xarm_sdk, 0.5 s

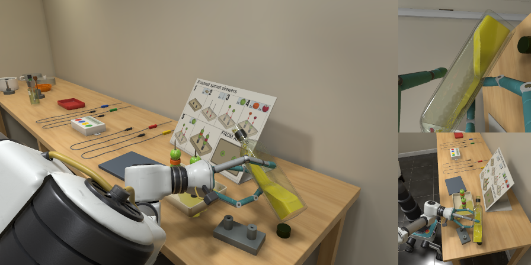R 647 -178 134, 99 -5 -12, -8 49 -87, 54, tips 0 -39 200, 17 25 198, -18 24 198. Camera 288 -672 474, 33 87 -36, 93 -36 0
arm.set_servo_cartesian([646.8, -178.3, 134.2, -97.7, 28.8, -96.5])
arm.set_gripper_position(260)
arm.move_thumb(0.0, -39.5, 200.1)
arm.move_index(17.4, 25.2, 197.9)
arm.move_middle(-17.6, 23.6, 198.0)

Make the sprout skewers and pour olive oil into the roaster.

arm.set_servo_cartesian([698.9, -173.5, 141.2, -109.0, 53.7, -104.0])
arm.set_gripper_position(186)
arm.move_thumb(0.0, -26.9, 198.1)
arm.move_index(20.9, 12.7, 197.9)
arm.move_middle(-21.6, 13.1, 198.0)
